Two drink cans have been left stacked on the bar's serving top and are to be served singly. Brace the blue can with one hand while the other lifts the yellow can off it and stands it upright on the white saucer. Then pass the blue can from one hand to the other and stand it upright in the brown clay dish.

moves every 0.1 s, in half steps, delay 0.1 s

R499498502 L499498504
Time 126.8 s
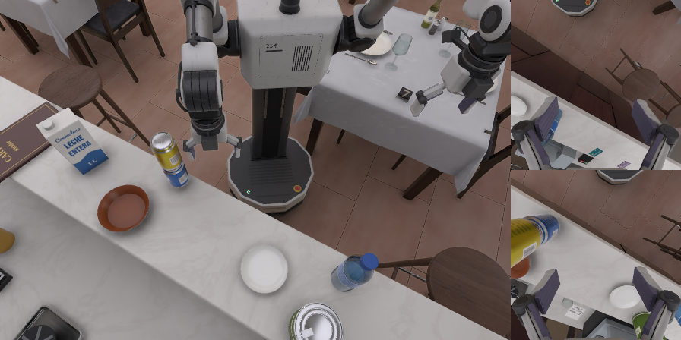C560 R475654345500600500600500508096e469582422 L599624354500600500600500508096e593582433

hold
R499498502499498498500
R496496501499494496500 L501500502
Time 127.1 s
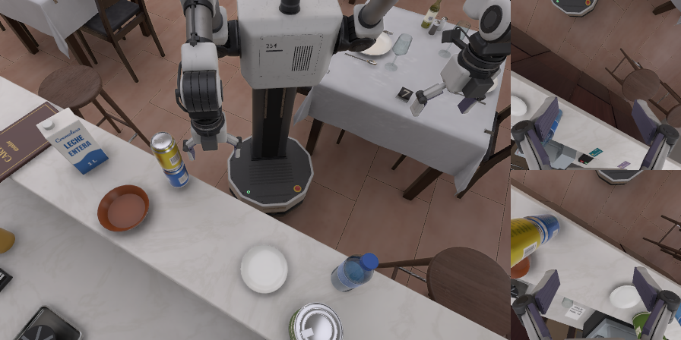C560 R475654345500600500600500508096e469582422 L599624354500600500600500508096e593582433

R490492501498490494500
R483490499500486492500
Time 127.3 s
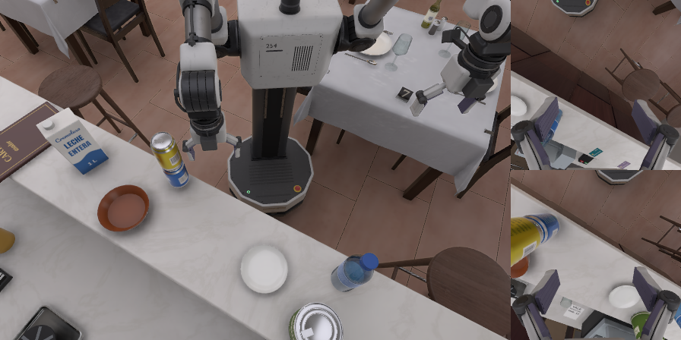C560 R475654345501600500600499510096e468582422 L599624354500600500600500508096e593582433

R477488498499480488500
R470486498497474484500
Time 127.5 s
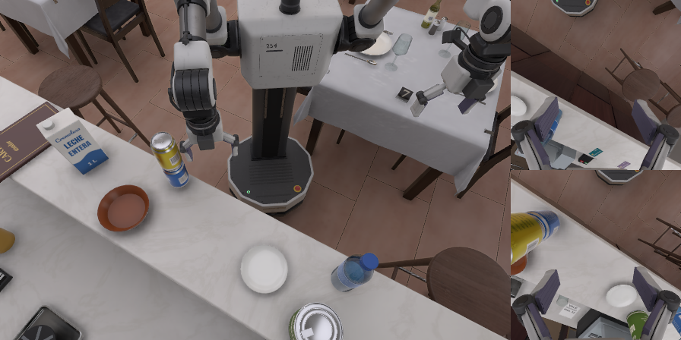C560 R473653344504600500599496514096e465582422 L599624354500600500600500508096e593582433

R466482497495470483500
R462482497494470481500
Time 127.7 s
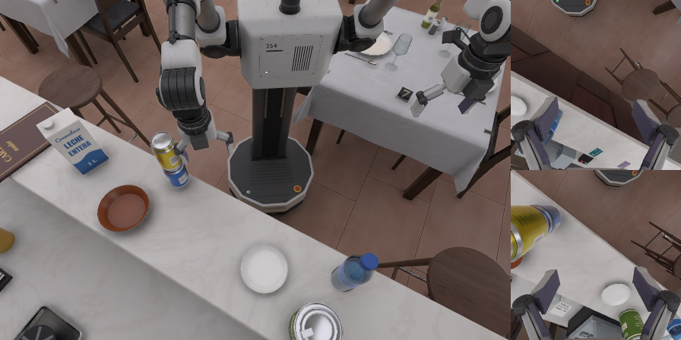C560 R470652344510600500597491524096e461582422 L599624354500600500600500508096e593582433

R462482497494468479500 L499498504
R462484498492468479500
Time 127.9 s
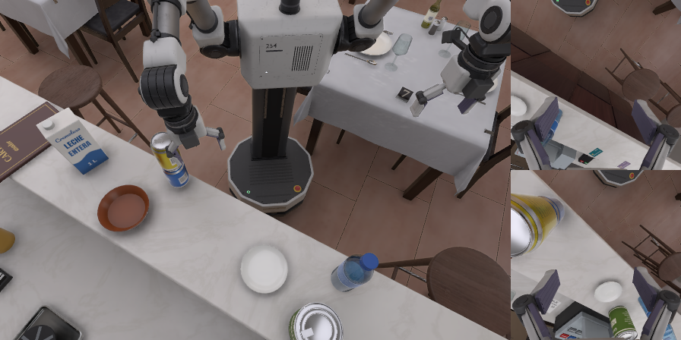C560 R466650343517599499592484535096e454583422 L599624354500600500600500508096e593582433

R461484501490470480500
R462486505490472480500
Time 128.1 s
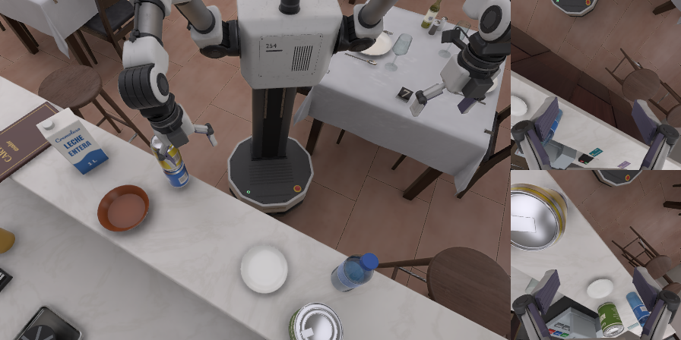C560 R463649342523597499588479543096e448584422 L599624354500600500600500508096e593582433

R462486507489470478500
R463488509489470478500
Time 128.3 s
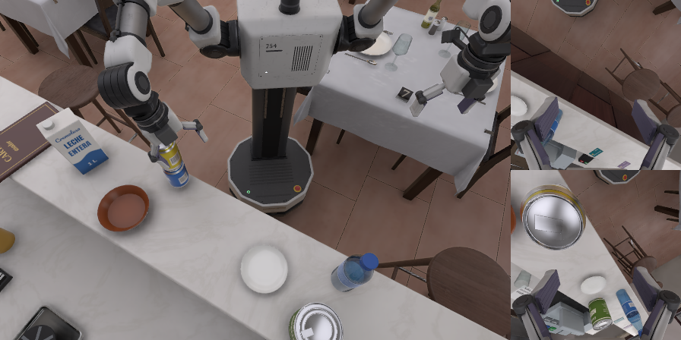C560 R458647342532595499579474556096e441586422 L599624354500600500600500508096e593582433

R462490511488472479500
R462492513488472479500
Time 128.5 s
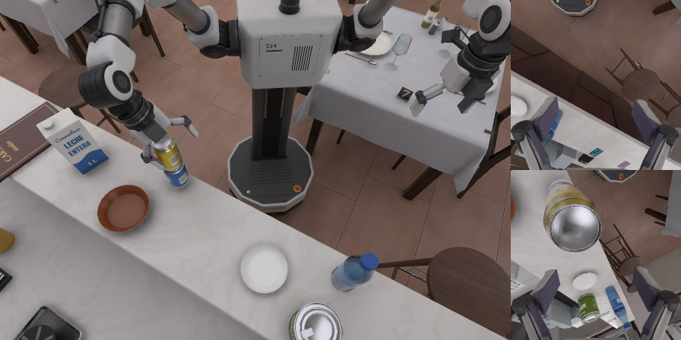C560 R454646343541591499570470565096e435588423 L599624354500600500600500508096e593582433

R465492514488472479500
R465496516486472479500
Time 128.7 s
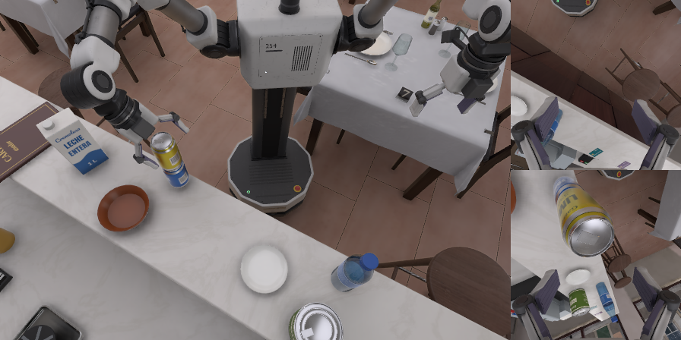C560 R449645344548588499560468573096e429590424 L599624354500600500600500508096e593582433

R463498517486470479500
R465502516486470481500
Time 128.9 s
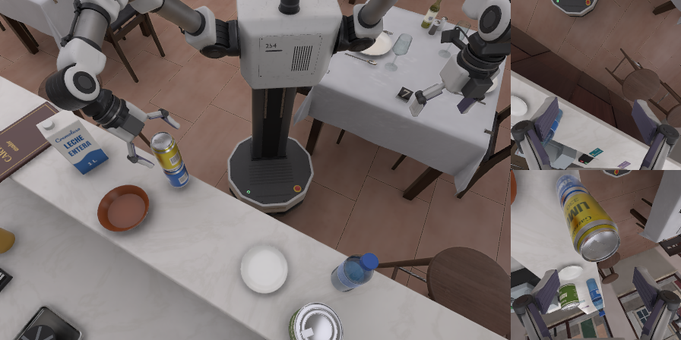C560 R446645345553585500552467579096e424592424 L599624354500600500600500508096e593582433

R465506516484472482500
R467512514484472482500
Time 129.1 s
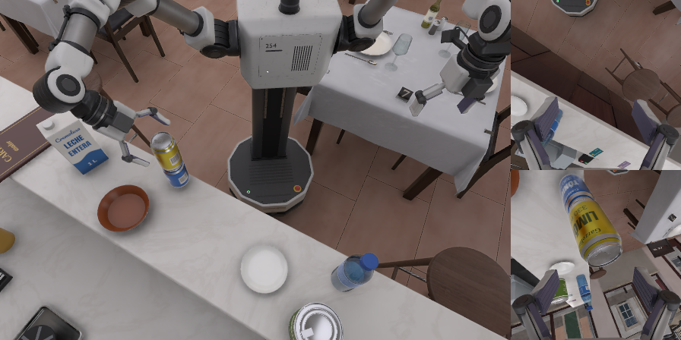C560 R441645347561579502537469587096e419595424 L598624354500600500600500508096e593582433

R467518514482470482500
R467526509482470482500
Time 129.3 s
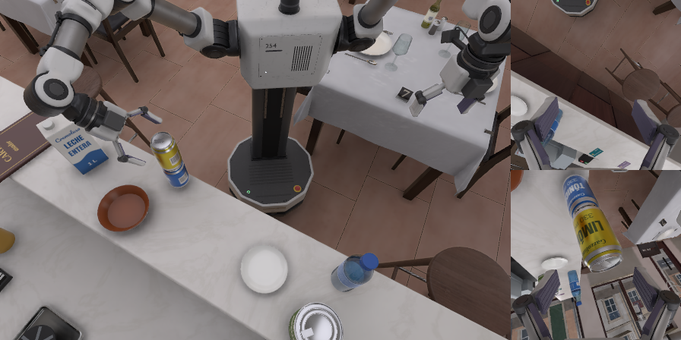C560 R437646348566575504526472592096e415598424 L598624354500600500600500508096e593582433

R467534508482472482500
R468544503482472482500
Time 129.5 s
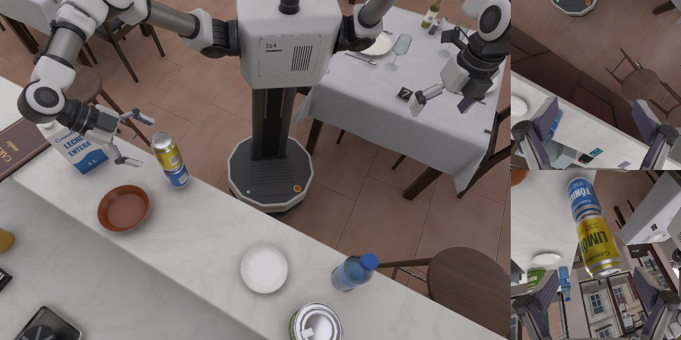C560 R433649349570571507514477596096e411602423 L599624354500600500600500508096e593582433

R470552503480474483500
R473558501481476485500
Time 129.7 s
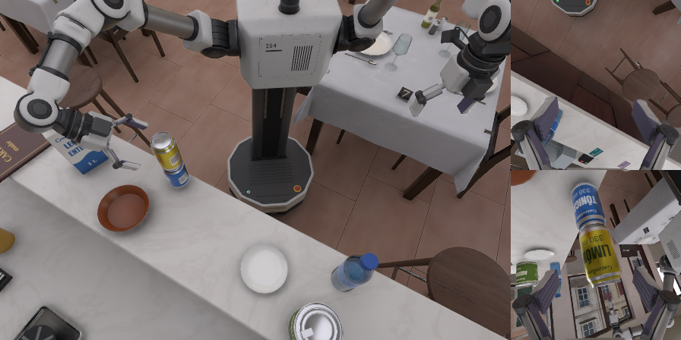C560 R430654349574567510503483598096e408607420 L599624354500600500600500508096e593582433

R477560498483478486500
R481552499486482487500
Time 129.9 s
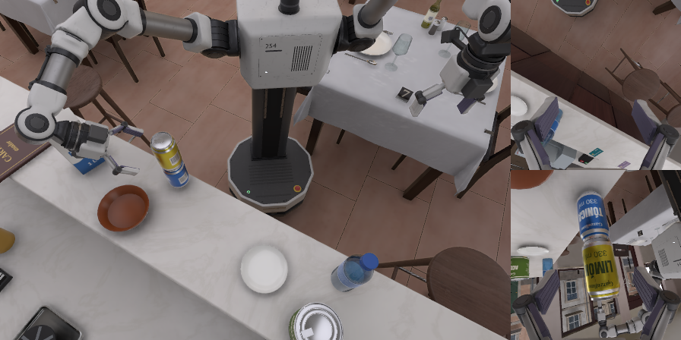C560 R427658349577563511495488599096e406611418 L598624354500600500600500508096e593582433

R487542499489486491500
R494528502493490496500
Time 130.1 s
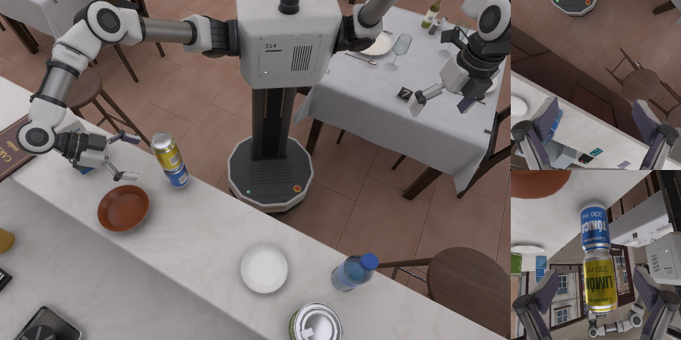C560 R424666348579559514485496599096e405616414 L598624354500600500600500508096e593582433

R499516502496496499500
hold
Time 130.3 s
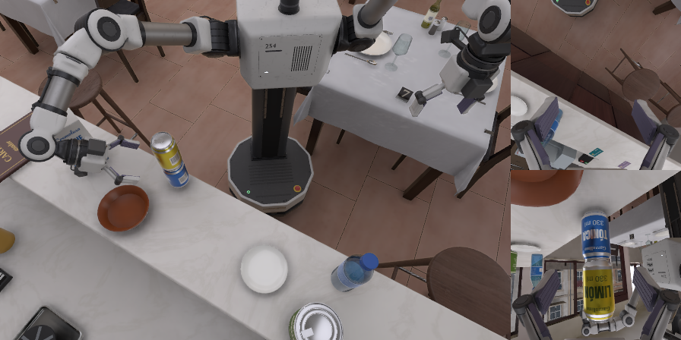C560 R423669348580558516482498598096e405619412 L598624354500600500600500508096e593582433

R503500503500500500500
hold
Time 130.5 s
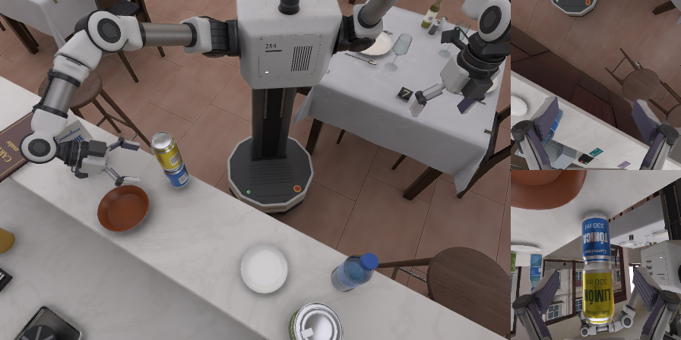C560 R423671348580558516481500598096e405619412 L599624354500600500600500508096e593582433

hold
hold
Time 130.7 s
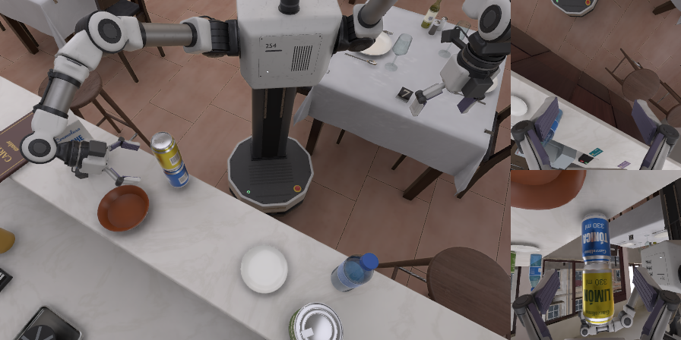C560 R423671348580558516481500598096e405619412 L599624354500600500600500508096e593582433

hold
R502496506
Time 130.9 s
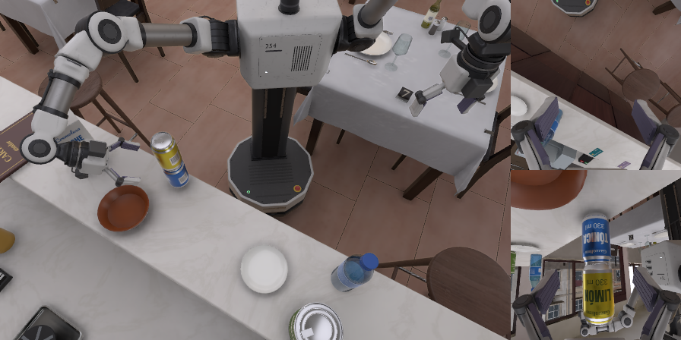C560 R423671348580558516481500598096e405619412 L599624354500600500600500508096e593582433

R504494507
R504494507
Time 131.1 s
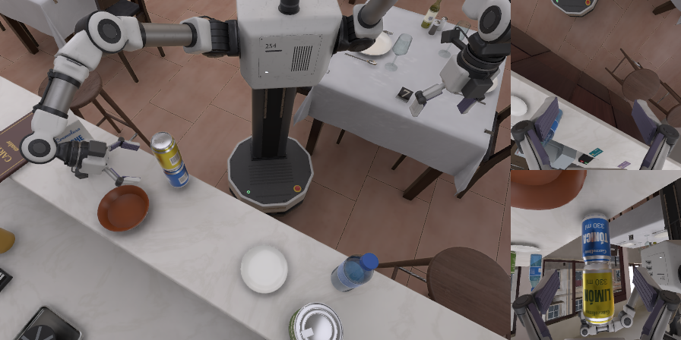C560 R423671348580558516481500598096e405619412 L599624354500600500600500508096e593582433

hold
hold
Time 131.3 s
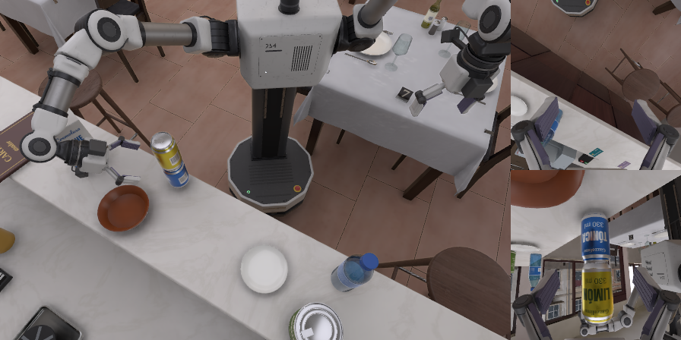C560 R423670348580558516481500598096e405619413 L599624354500600500600500508096e593582433

R510502505
R519508507
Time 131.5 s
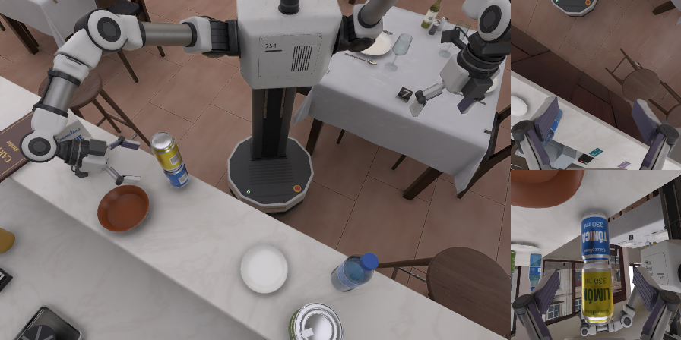C560 R423670348580558516481500598096e405619413 L599624354500600500600500508096e593582433

R534520509
R547528511
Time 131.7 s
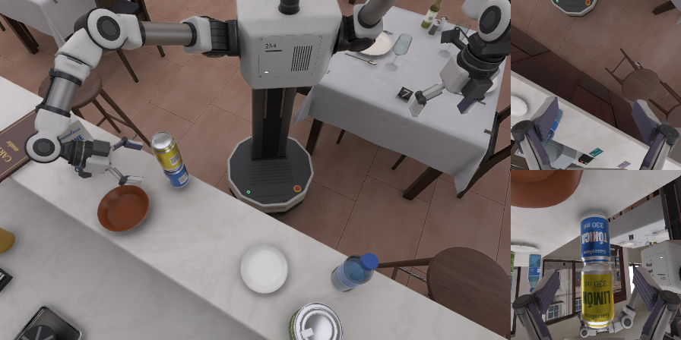C560 R425672349580558516481500598096e404618413 L598624354500600500600500508096e593582433

R556534515
R556536515
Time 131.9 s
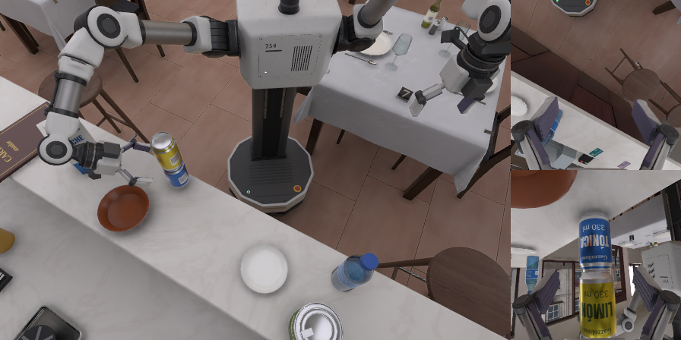C560 R429674349580558516481499598096e405617414 L598624354500600500600500508096e593582433

R556536515
R551532512
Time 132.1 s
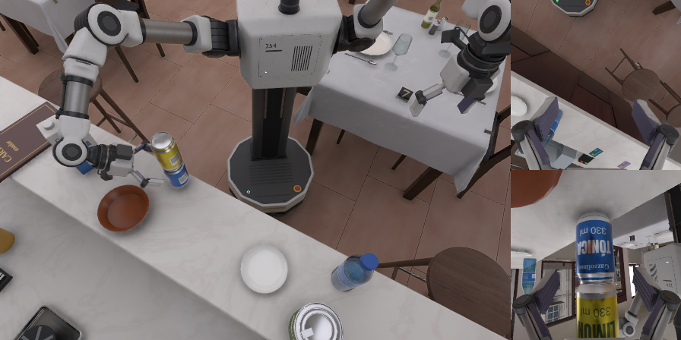C560 R436680351580558516481499598096e405616414 L599624354500600500600500508096e593582433

R540522509
R525512507498500499500
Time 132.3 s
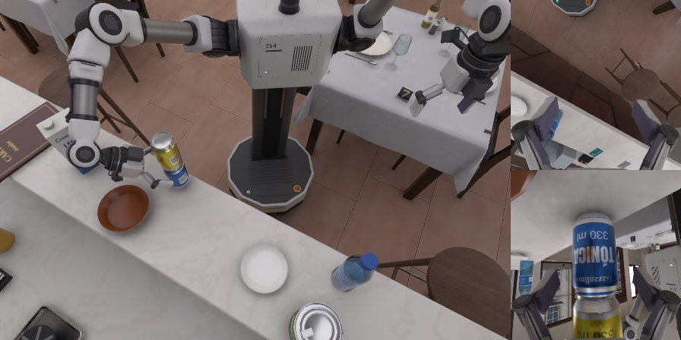C560 R442683352580558516481499598096e406615414 L599624354500600500600500508096e593582433

R512504505
R503500503
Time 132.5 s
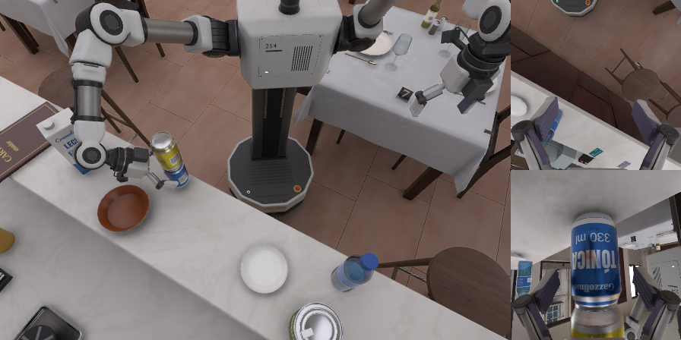C560 R443684352580557516480500598096e407615413 L599624354500600500600500508096e593582433

hold
R501498504501500502460
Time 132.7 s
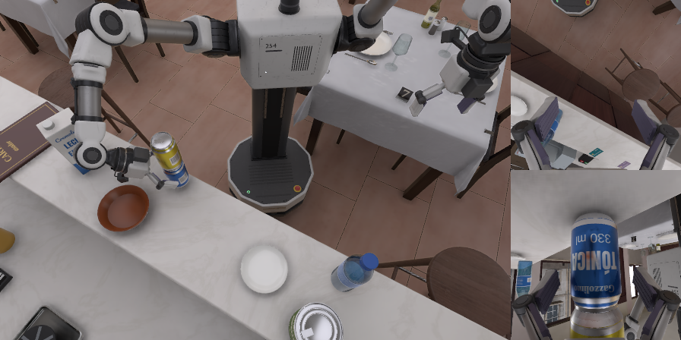C560 R443684352580557516481501598096e407615413 L598624354500600500600500508096e593582433

R503498503501500502460
R503498503500500500460
